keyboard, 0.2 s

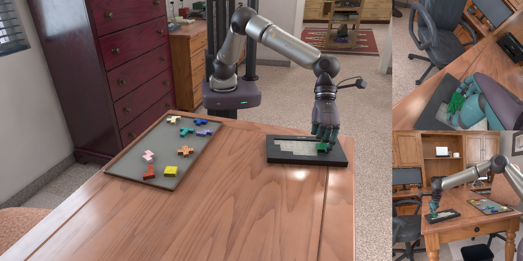R 374 511 762, -2 100 1, -19 1 -98, 32, tips 15 13 125, 15 77 125, 6 45 63, -10 43 56, -22 42 51. Camera 550, -3 50 87, 100 6 0

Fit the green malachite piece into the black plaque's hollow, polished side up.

> d1 s1 x15 thumb -1 -7 0 index 0 7 1
